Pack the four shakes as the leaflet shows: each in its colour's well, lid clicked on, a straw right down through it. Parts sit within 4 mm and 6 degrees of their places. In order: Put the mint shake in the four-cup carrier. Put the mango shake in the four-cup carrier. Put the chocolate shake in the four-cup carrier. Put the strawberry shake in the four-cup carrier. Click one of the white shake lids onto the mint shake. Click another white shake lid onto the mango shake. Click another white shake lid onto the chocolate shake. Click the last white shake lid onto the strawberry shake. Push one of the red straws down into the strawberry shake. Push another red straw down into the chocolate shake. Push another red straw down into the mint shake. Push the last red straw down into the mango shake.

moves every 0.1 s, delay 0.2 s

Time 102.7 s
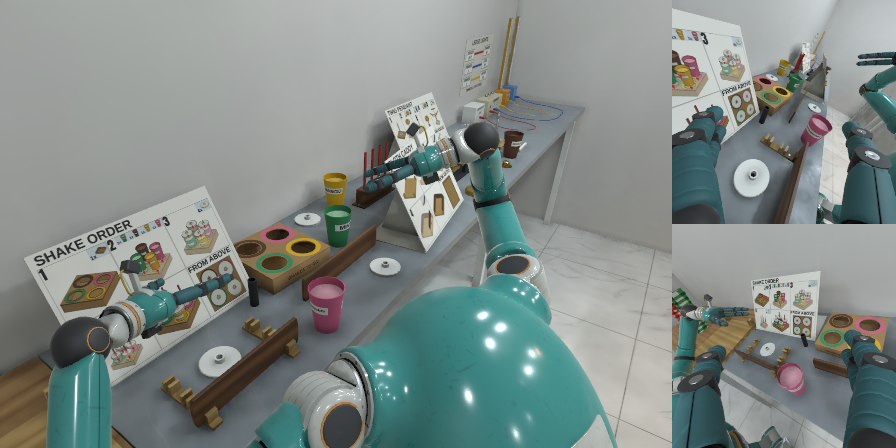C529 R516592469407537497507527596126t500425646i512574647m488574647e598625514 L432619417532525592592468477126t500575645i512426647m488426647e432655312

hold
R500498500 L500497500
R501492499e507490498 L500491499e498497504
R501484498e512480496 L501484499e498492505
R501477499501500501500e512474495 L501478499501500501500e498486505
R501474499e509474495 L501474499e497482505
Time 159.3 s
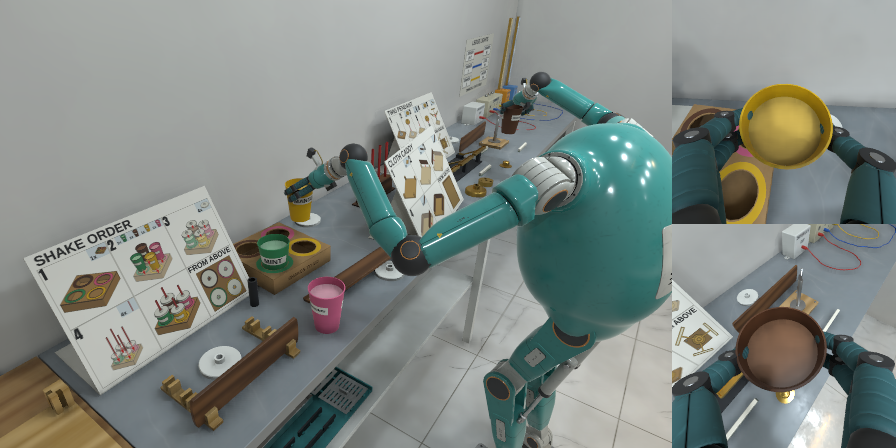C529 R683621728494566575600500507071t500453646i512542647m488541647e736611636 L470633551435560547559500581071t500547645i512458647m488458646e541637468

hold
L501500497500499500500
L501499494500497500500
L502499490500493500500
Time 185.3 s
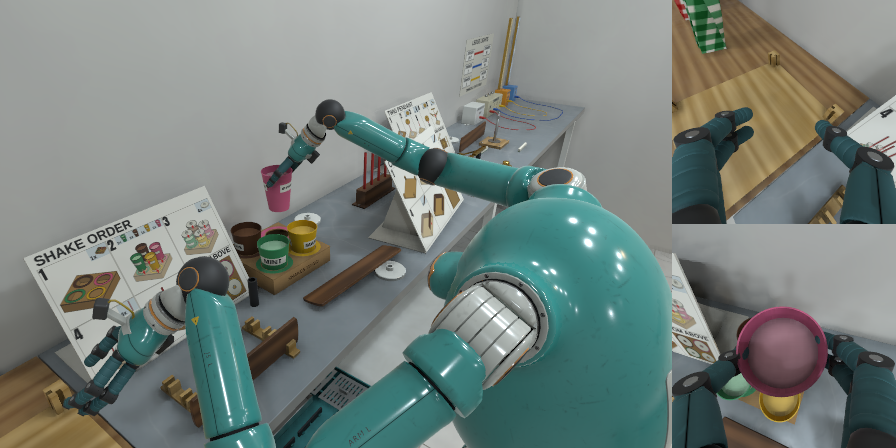C529 R456616538439577520530500595071t500453646i512542647m488541647e559603523 L406628369423561480474499596069t500544646i512458647m488458647e480638329

R496529507
R498534503
R500534500500500500500
R500530499
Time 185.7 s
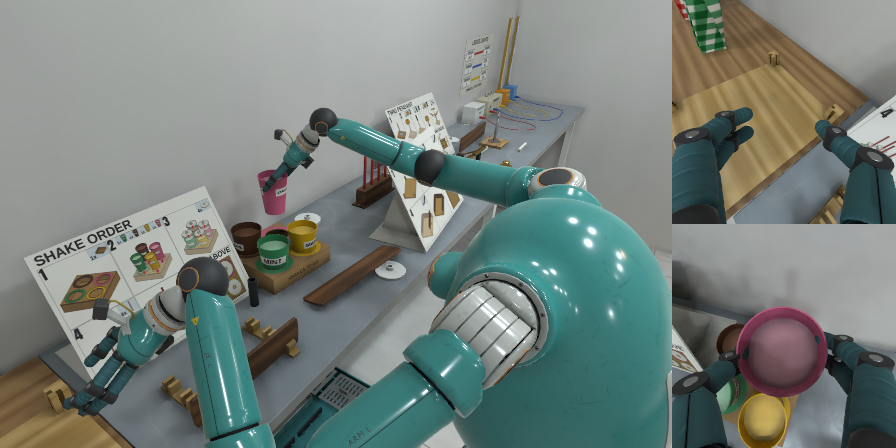C529 R453626544439576520530500595071t500453646i512542647m488541647e559608522 L406628369423561480474499596069t500544646i512458647m488458647e480638329

R500526499
R500524500
R501524500
R501523500
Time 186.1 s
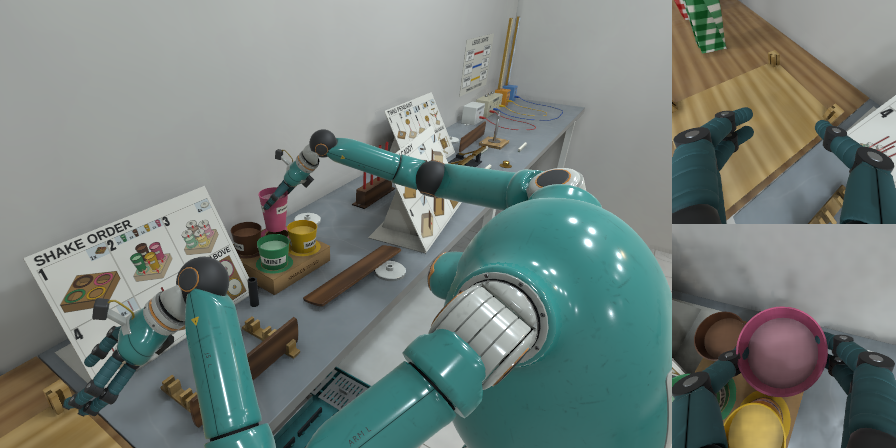C529 R453639544439577520530500595071t500453646i512542647m488541647e561614522 L406628369423561480474499596069t500544646i512458647m488458647e480638329

R501523499e501515497
R500518500
R500514500
R500509500
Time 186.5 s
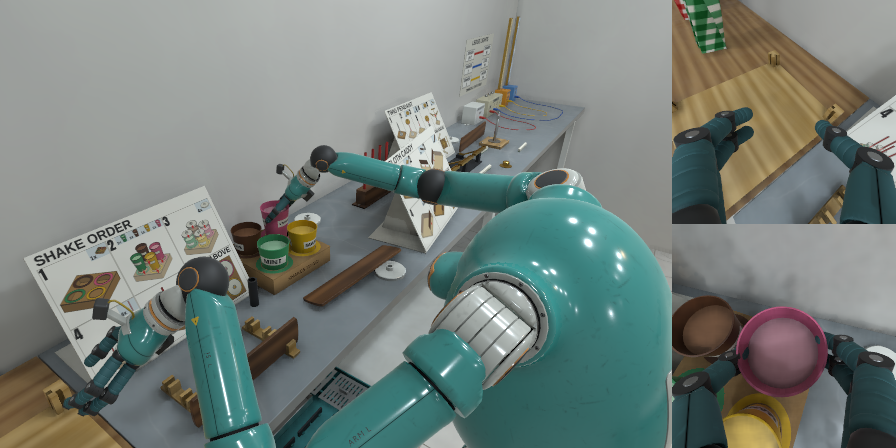C529 R453650544439577520530500595071t500453646i512542647m488541647e561620521 L406628369423561480474499596069t500544646i512458647m488458647e480638329

R501508500
hold
R500501500
hold
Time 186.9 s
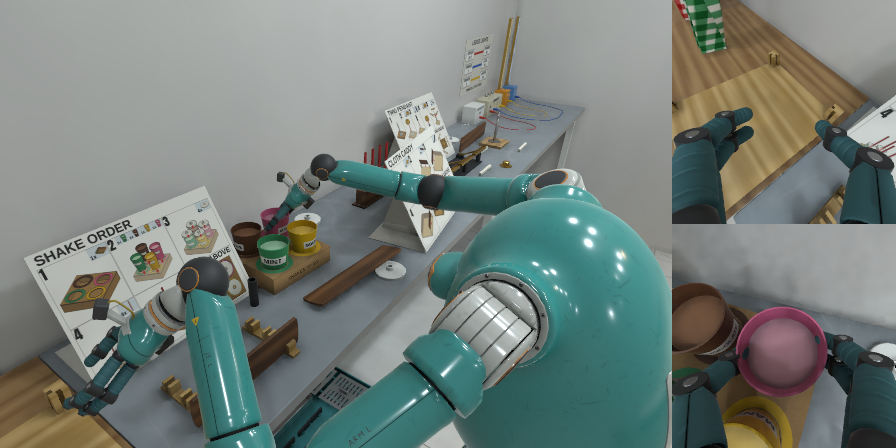C529 R453654544439577520530500595071t500453645i512542647m488540647e562622521 L406628369423561480474499596069t500544646i512458647m488458647e480638329

hold
R499500501t500511500i500491499m500491499
Rt500499500i500499500m500499500
Rt500499500i500502500m500502500
Rt500498500i500503500m500503500
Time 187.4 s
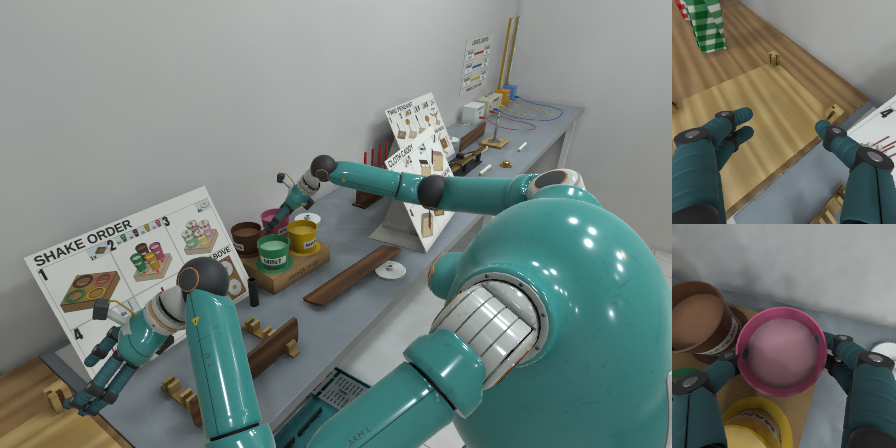C529 R453654544439577520531500595073t500451646i512542647m488541647e562622521 L406628369423561480474499596069t500544646i512458647m488458647e480638329

R500500500t500498500i500504500m500504500
Rt500497500m500503500
Rt500498500i500503500m500503500
Rt500501500i500503500m500505500
